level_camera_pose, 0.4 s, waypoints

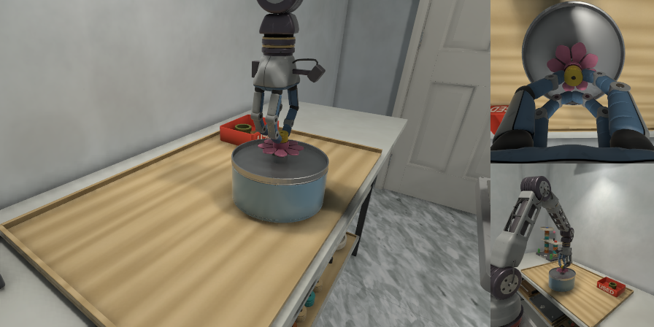R 62 203 565, 1 100 0, -57 1 -82, 19, tips 18 -16 145, 18 20 146, -18 4 142, -18 -5 142. Base. Camera 362, 1 44 90, 100 -1 0
R516551391501600500443501418019t500500500i500500500m500500500r500500500 B500500500

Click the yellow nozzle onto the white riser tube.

R516551391501600500444501417017t500499500i500499500m500500501r500500501
